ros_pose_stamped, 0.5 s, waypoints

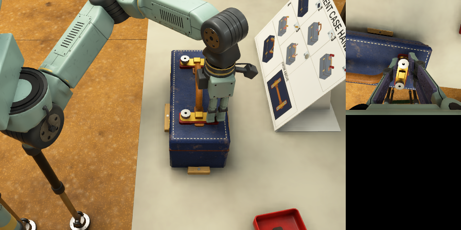R 659 14 964, 0 0 -100, 5 -100 0, 22. Base. Camera 521 -524 1639, 4 62 -78, 100 -8 -1
pose: {position: {x: 0.6592, y: 0.0141, z: 0.9642}, orientation: {x: -1.000, y: -0.026, z: -0.001, w: 0.001}}
gripper: {position: 0.0225}
base: {forward: 0.0000, left: 0.0000, turn_left: 0.000}

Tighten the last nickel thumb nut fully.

pose: {position: {x: 0.6589, y: 0.0151, z: 0.9642}, orientation: {x: -0.986, y: -0.165, z: -0.001, w: 0.002}}
gripper: {position: 0.0375}
base: {forward: 0.0000, left: 0.0001, turn_left: 0.000}
